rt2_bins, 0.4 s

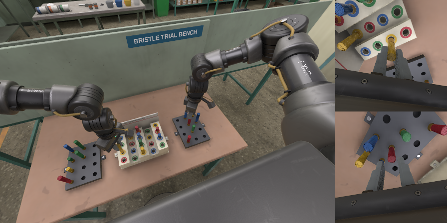R 483 -287 118, 0 0 -100, -75 66 0, 27. L 427 100 128, 0 0 -100, -77 64 0, 15. Base. Camera 121 -26 688, 58 -21 -79, -34 -94 0

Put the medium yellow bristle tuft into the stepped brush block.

0 127 128 112 128 128 128 193 128 128 112 128 128 128 254 128 128 128
